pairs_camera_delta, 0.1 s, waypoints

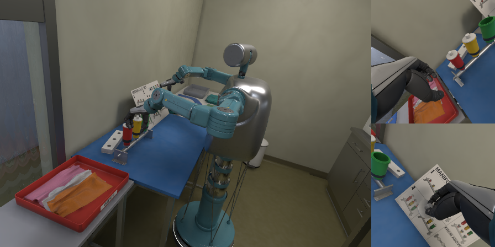R -152 -188 1493, -21 89 41, -98 -22 -4, 4, tips 15 36 124, 21 61 126, 4 49 123. L -226 20 989, -24 87 43, 89 37 -26, 40, tips 15 -19 124, 21 -74 126, 4 -74 126. Base. Camera 724, 17 -89 -41

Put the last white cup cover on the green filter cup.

R: position x=-25 y=+20 z=-66 rotation rx=+0.9 ry=-3.6 rz=-1.2 grip=-4 thumb thumb_x=+4 thumb_y=+14 thumb_z=-4 index index_x=-1 index_y=-13 index_z=-4 middle middle_x=+0 middle_y=+0 middle_z=+0 | L: position x=-1 y=+0 z=+1 rotation rx=+0.1 ry=+0.0 rz=+0.0 grip=-1 thumb thumb_x=+0 thumb_y=+0 thumb_z=+0 index index_x=+0 index_y=+1 index_z=+0 middle middle_x=+0 middle_y=+0 middle_z=+0 | base forward=+0 left=-1 turn_left=+0.0
